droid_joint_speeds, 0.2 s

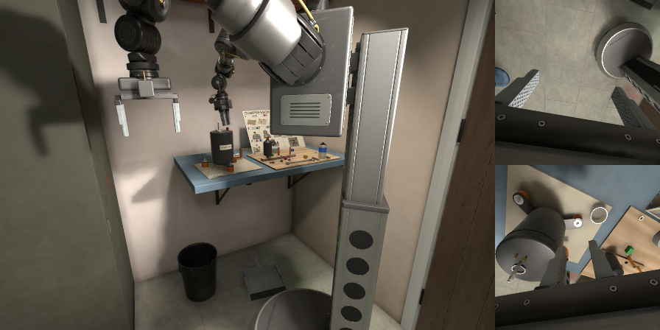R joints 113 -11 121 87 68 32 20, 540 -383 222, -15 1 -99, -7 -100 0, 34. L joints 135 44 -126 133 -67 22 -53, 401 300 284, 0 0 -100, -73 -69 0, 110. Torso joints 797. Base. Camera -37 750 356, 36 -89 -28, -93 -37 -3

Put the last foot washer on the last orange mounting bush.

[-0.20, 0.29, -0.31, 0.34, -0.07, -0.37, -0.67, 0.69, 0.01, -0.01, 0.01, 0.01, 0.00, 0.00, 0.02, 0.00, -0.001, 0.000, 0.000, 0.00]
